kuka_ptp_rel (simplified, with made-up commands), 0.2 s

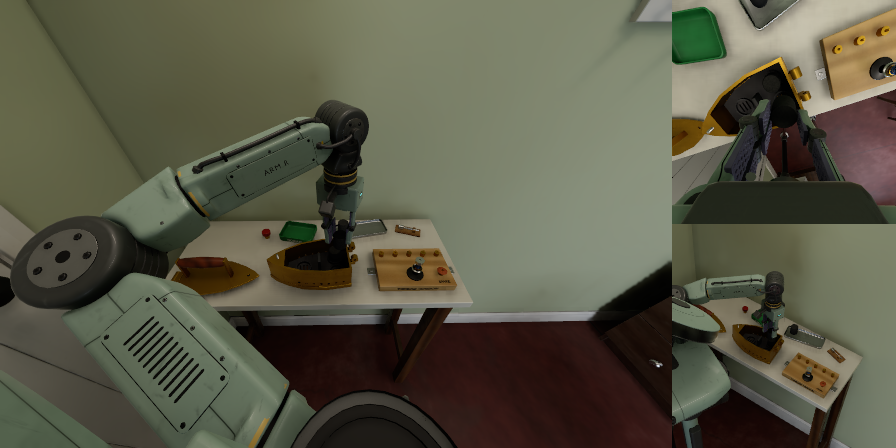R joints -85 106 69 115 -114 -101 -37, 593 163 154, 1 0 -100, 3 -100 0, 33. Torso joints 603. Base. Camera 234 31 521, 70 28 -66, 37 -93 0

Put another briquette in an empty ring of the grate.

PTP_REL {A1 -1.93, A2 -1.69, A3 0.36, A4 3.02, A5 1.23, A6 0.54, A7 0.44}
GRIP(28.1)
